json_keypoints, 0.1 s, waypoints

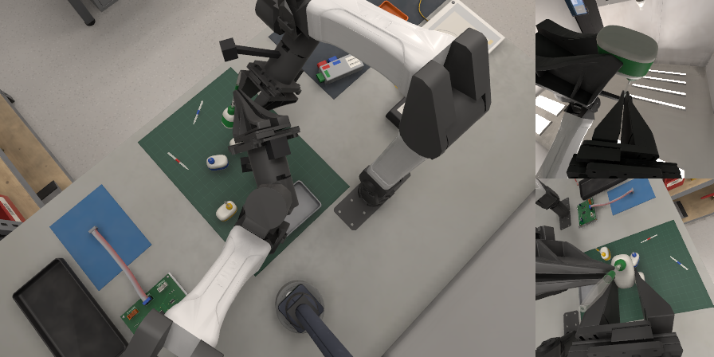R 347 -156 989, -2 71 -70, 99 -9 -11, 29. L 343 -160 1055, 85 -43 30, 31 88 36, 4. Camera 125 -22 1556, 16 -15 -97, -68 -73 0
{"right": {"points": [349.5, -242.1, 1072.7, 323.1, -154.3, 991.4, 371.8, -158.5, 985.9]}, "left": {"points": [240.8, -108.5, 1019.1, 347.0, -149.2, 1059.1, 339.7, -169.9, 1050.5]}}

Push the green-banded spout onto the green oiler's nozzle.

{"right": {"points": [349.2, -242.1, 1072.7, 324.4, -154.7, 991.0, 370.6, -158.3, 986.4]}, "left": {"points": [240.7, -105.8, 1014.9, 346.3, -148.0, 1054.4, 340.1, -165.6, 1047.2]}}
